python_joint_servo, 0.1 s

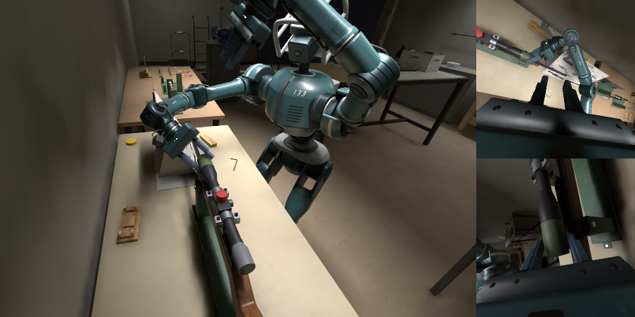R joints 84 12 -73 50 -51 88 -15, 534 31 215, -37 73 -58, 62 -27 -73, 49. L joints 129 23 -76 75 -65 93 55, 454 32 509, 31 -41 -86, -22 -91 35, 30. Torso joints 331. Base. Camera 878 526 629, -59 -59 -55, -74 67 7
right.servo_j([1.467, 0.216, -1.279, 0.865, -0.887, 1.531, -0.253])
right.gripper.move(0.049)
left.servo_j([2.244, 0.407, -1.334, 1.315, -1.130, 1.628, 0.954])
left.gripper.move(0.030)
torso.move(0.331)
base.move(0.000, 0.000, 0.000)

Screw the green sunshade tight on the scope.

right.servo_j([1.505, 0.273, -1.315, 1.025, -0.987, 1.431, -0.237])
right.gripper.move(0.057)
left.servo_j([2.244, 0.408, -1.334, 1.316, -1.130, 1.628, 0.955])
